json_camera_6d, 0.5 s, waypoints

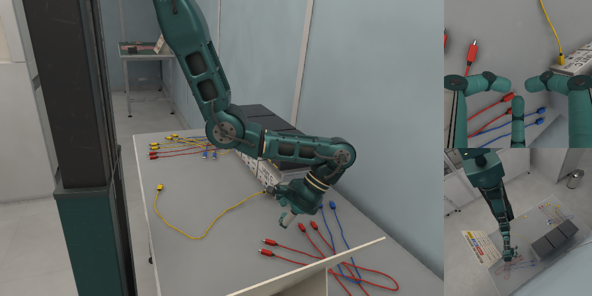R 180 177 850, -23 51 83, 50 -67 55, 22, tips 0 -19 136, 17 10 136, -17 10 136. Base. Camera 596, 3 -90 -42
{"arm": {"position": [0.180, 0.177, 0.850], "rotation": [-0.837, -0.538, 0.100, 0.497, -0.670, 0.551], "gripper": 0.022, "thumb": [0.000, -0.019, 0.136], "index": [0.017, 0.010, 0.136], "middle": [-0.017, 0.010, 0.136]}, "base": [0.000, 0.000, 0.000]}

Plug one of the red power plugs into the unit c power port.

{"arm": {"position": [0.159, 0.217, 0.819], "rotation": [-0.849, -0.426, -0.313, 0.077, -0.686, 0.724], "gripper": 0.023, "thumb": [0.000, -0.020, 0.136], "index": [0.017, 0.010, 0.136], "middle": [-0.017, 0.010, 0.137]}, "base": [0.000, 0.000, 0.001]}
